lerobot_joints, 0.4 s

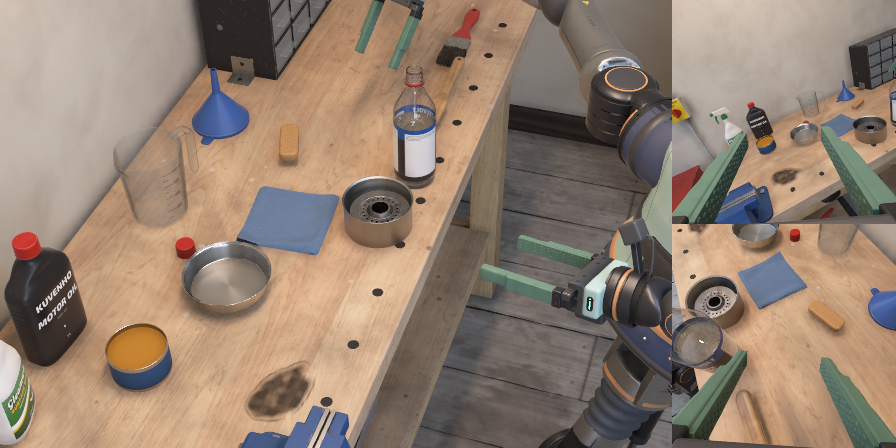R joints 91 111 -79 54 -60 92 -68, 228 -707 189, 57 24 -79, 28 -96 -9, 80. L joints 49 27 -20 137 -115 70 3, 395 13 372, 49 -86 -14, -86 -45 -23, 80. Torso joints 375. Camera 947 827 1339, -27 -68 -68, -91 41 -5
{"right_j1.pos": 90.5, "right_j2.pos": 110.9, "right_j3.pos": -78.8, "right_j4.pos": 54.1, "right_j5.pos": -59.5, "right_j6.pos": 91.6, "right_j7.pos": -68.2, "right_grip.pos": 100, "left_j1.pos": 49.3, "left_j2.pos": 27.2, "left_j3.pos": -19.6, "left_j4.pos": 137.1, "left_j5.pos": -115.1, "left_j6.pos": 69.9, "left_j7.pos": 2.7, "left_grip.pos": 100, "t1.pos": 374.9}

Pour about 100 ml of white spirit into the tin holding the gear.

{"right_j1.pos": 102.6, "right_j2.pos": 126.7, "right_j3.pos": -92.7, "right_j4.pos": 68.9, "right_j5.pos": -51.0, "right_j6.pos": 91.0, "right_j7.pos": -82.1, "right_grip.pos": 100, "left_j1.pos": 49.2, "left_j2.pos": 27.2, "left_j3.pos": -19.6, "left_j4.pos": 137.2, "left_j5.pos": -115.1, "left_j6.pos": 69.9, "left_j7.pos": 2.7, "left_grip.pos": 100, "t1.pos": 375.2}
